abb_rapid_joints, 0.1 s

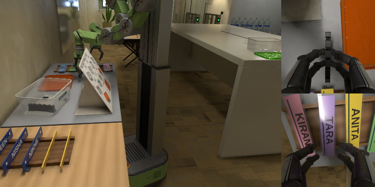R joints 78 -39 70 71 46 -128 -8, 149 -511 927, 0 0 -100, 91 -40 0, 51, tips 18 -34 146, 18 34 146, -18 34 146, -18 -33 146. L joints -64 32 23 34 32 -119 -99, 344 -257 913, 8 18 -98, 92 -39 0, 7, tips 19 10 145, 18 -12 146, -18 -12 146, -18 11 145. Torso joints 822. Base. Camera 658 1245 1410, -44 -80 -41, -88 47 3
T_ROB_R: MoveAbsJ [77.7,-38.5,69.5,71.1,45.7,-127.9,-8.2], vmax, fine, tool0;
T_ROB_R: g_MoveTo 51.4;
T_ROB_R: Set_thumb [18.4,-33.7,146.4];
T_ROB_R: Set_index [18.4,33.7,146.4];
T_ROB_R: Set_middle [-18.4,33.7,146.4];
T_ROB_R: Set_ring [-18.4,-33.0,146.4];
T_ROB_L: MoveAbsJ [-64.1,32.2,23.0,34.3,31.7,-119.3,-99.0], vmax, fine, tool0;
T_ROB_L: g_MoveTo 6.8;
T_ROB_L: Set_thumb [18.6,10.5,145.5];
T_ROB_L: Set_index [18.4,-12.3,146.1];
T_ROB_L: Set_middle [-18.4,-11.7,145.8];
T_ROB_L: Set_ring [-18.4,11.2,145.5];
Set_torso [821.6];
Set_base [0.0,0.0,0.0];

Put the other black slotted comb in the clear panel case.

T_ROB_R: MoveAbsJ [77.7,-37.8,67.5,71.0,44.3,-125.6,-9.6], vmax, fine, tool0;
T_ROB_R: g_MoveTo 51.3;
T_ROB_R: Set_thumb [18.4,-33.0,146.7];
T_ROB_R: Set_index [18.4,34.2,146.7];
T_ROB_R: Set_middle [-18.4,34.2,146.7];
T_ROB_R: Set_ring [-18.4,-33.5,145.6];
T_ROB_L: MoveAbsJ [-62.1,32.1,24.1,33.9,32.7,-120.6,-96.6], vmax, fine, tool0;
T_ROB_L: g_MoveTo 0.0;
T_ROB_L: Set_thumb [18.5,-21.7,123.7];
T_ROB_L: Set_index [18.4,33.0,111.0];
T_ROB_L: Set_middle [-18.4,33.1,111.1];
T_ROB_L: Set_ring [-18.4,-32.9,112.5];
